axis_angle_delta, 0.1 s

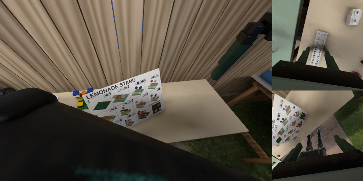R 337 -142 1252, 0 0 -100, 0 -100 0, 110. L 162 733 800, 0 0 -100, 56 -83 0, 50. Base. Head 20 52. Camera 146 26 1377, 58 21 -79, 34 -94 0

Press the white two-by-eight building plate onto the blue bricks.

right position: 0.0 0.0 0.0
left position: 0.0 0.0 -0.8; rotation: 0.98 -0.17 -0.03 0.1
base: 0.0 0.0 0.0
